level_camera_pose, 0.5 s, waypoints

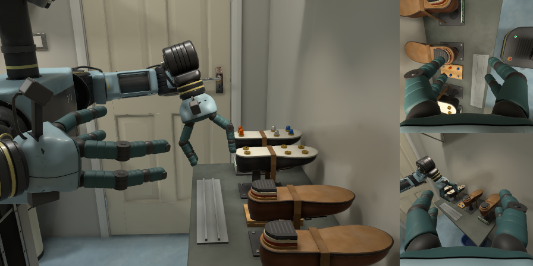R -102 150 432, 68 7 73, 71 17 -68, 112, tips 19 -66 131, 19 66 131, -19 66 131, -19 -66 131. L 21 291 744, 29 94 -18, -96 30 -2, 75, tips 19 46 131, 19 -45 131, -19 -46 131, -19 45 131. Base. Camera 541, -1 31 95, 100 3 0
R474538358568507573571517432112t500500500i500500500m500500500r500500500 L505573436529594482404530498075t500500500i500500500m500500500r500500500 B500500500

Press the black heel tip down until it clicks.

R475538358568507573571517432112 L503573436528594481404529498075
